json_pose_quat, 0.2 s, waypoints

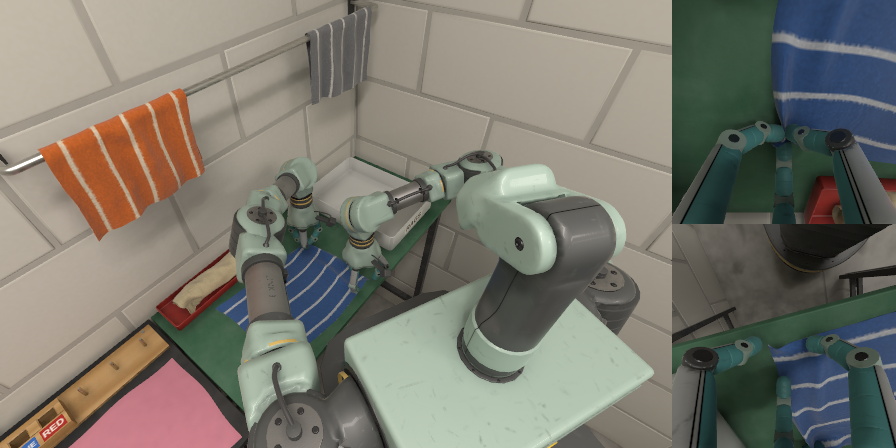R 430 -68 838, 0 -3 -100, 33 94 -3, 55, tips 0 -35 146, 31 18 147, -31 18 147. L 607 22 836, -10 4 -99, -91 40 10, 1, tips 0 9 143, 7 -3 142, -7 -4 142. Base. Camera -64 210 1625, 64 -27 -72, -42 -91 -3
{"right": {"position": [0.430, -0.068, 0.838], "rotation": [0.001, 0.166, 0.986, -0.014], "gripper": 0.055, "thumb": [0.000, -0.035, 0.146], "index": [0.031, 0.018, 0.147], "middle": [-0.031, 0.018, 0.147]}, "left": {"position": [0.607, 0.022, 0.836], "rotation": [0.028, 0.548, -0.835, -0.044], "gripper": 0.001, "thumb": [0.000, 0.009, 0.143], "index": [0.007, -0.003, 0.142], "middle": [-0.007, -0.004, 0.142]}, "base": [0.000, 0.000, 0.000]}

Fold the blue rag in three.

{"right": {"position": [0.430, -0.068, 0.837], "gripper": 0.054, "middle": [-0.031, 0.017, 0.147]}, "left": {"gripper": 0.027, "thumb": [0.000, -0.015, 0.127], "index": [-0.021, 0.012, 0.117], "middle": [0.022, 0.012, 0.117]}}
